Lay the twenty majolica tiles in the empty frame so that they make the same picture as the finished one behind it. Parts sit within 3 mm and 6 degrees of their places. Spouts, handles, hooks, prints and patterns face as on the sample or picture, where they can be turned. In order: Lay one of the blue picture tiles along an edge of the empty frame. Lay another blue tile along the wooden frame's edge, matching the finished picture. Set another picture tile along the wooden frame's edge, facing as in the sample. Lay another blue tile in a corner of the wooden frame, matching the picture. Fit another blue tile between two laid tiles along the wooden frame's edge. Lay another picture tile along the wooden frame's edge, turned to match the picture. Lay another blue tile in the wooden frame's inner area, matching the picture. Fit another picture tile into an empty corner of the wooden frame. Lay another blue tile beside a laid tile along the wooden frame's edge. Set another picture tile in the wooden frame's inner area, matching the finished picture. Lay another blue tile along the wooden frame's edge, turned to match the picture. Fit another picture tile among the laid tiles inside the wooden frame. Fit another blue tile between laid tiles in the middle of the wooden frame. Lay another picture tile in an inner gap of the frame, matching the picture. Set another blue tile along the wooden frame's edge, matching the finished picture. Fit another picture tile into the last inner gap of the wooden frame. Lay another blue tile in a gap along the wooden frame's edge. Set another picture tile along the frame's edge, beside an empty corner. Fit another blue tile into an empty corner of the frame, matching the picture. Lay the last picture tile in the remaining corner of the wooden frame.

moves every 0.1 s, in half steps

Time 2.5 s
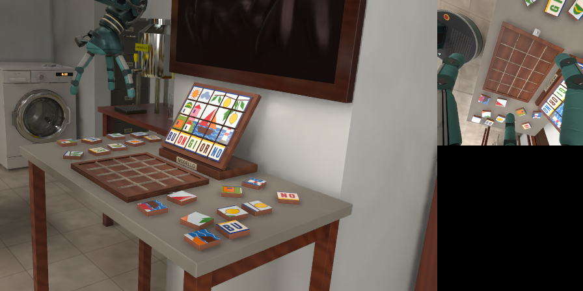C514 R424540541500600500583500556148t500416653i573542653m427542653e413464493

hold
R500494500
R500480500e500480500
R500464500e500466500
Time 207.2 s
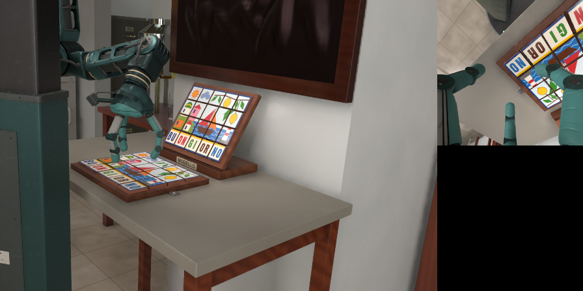C514 R450569499499600501544499590089t500447652i546527652m455526653e398521537

R474454496494470500500
R476468500498478500500
R482480501500486500500
R492490499500494500500
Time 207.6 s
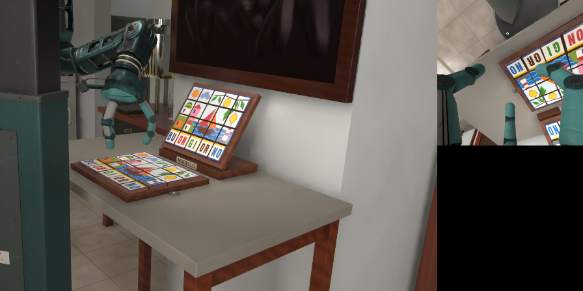C514 R445562499500600500531500595090t500447652i546527652m454526653e392521539

hold
hold
hold
hold
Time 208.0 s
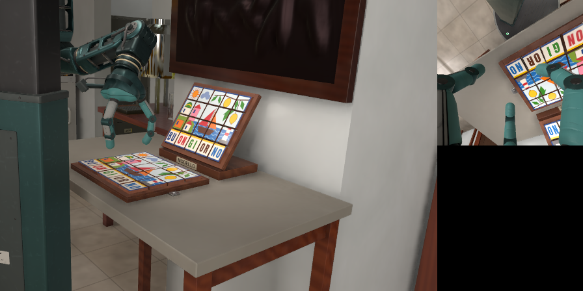C514 R445562499500600500530500595090t500447652i546527652m454526653e392521539

hold
hold
hold
hold
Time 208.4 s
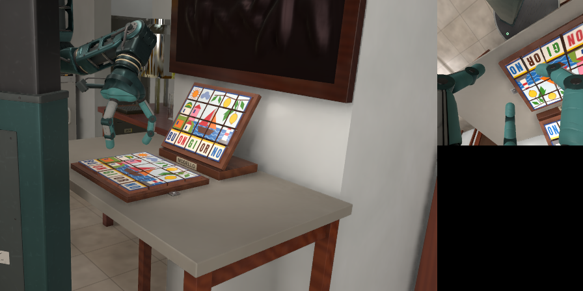C514 R445562499500600500531500595090t500447652i546527652m454526653e392521539

hold
hold
hold
hold
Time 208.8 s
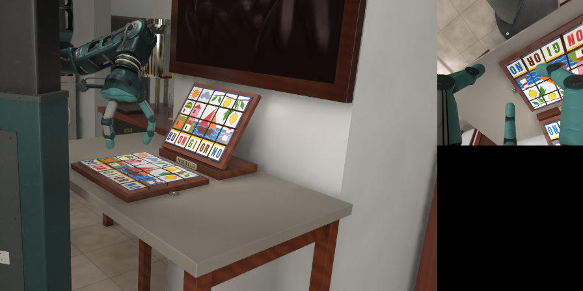C514 R445562499500600500531500595090t500447652i546527652m454526653e392521539

done
